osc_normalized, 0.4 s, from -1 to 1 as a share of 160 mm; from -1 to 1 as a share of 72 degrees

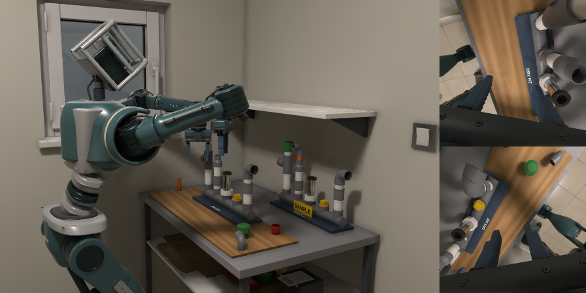R 426 -175 298, 1 1 -100, -81 -59 -1, 39. L 469 56 230, 0 1 -100, 83 -56 -1, 65. Base. Camera -489 -1365 568, 59 79 -17, 80 -60 1

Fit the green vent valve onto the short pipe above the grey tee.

[-0.139, -0.210, -0.042, 0.000, 0.000, 0.000, 0.29, 0.055, -0.166, -0.158, 0.000, 0.002, 0.002, -0.19, 0.000, 0.000, 0.000]
